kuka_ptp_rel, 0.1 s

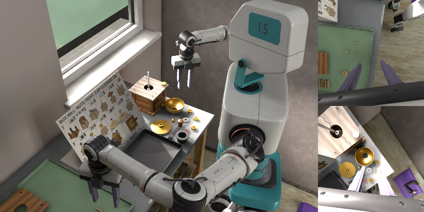R joints 87 80 -78 125 -86 97 108, 346 -345 183, 0 0 -100, -89 -46 0, 38. L joints 124 62 -121 91 -75 90 -67, 470 400 227, 0 0 -100, -100 3 0, 64. Torso joints 377. Base. Camera 137 1009 1215, 18 -74 -65, -97 -24 0

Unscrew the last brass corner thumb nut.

R: PTP_REL {A1 1.49, A2 -2.68, A3 -2.49, A4 -4.52, A5 -0.73, A6 -0.95, A7 8.79}
L: PTP_REL {A1 0.09, A2 0.08, A3 0.00, A4 0.14, A5 -0.02, A6 0.03, A7 0.06}
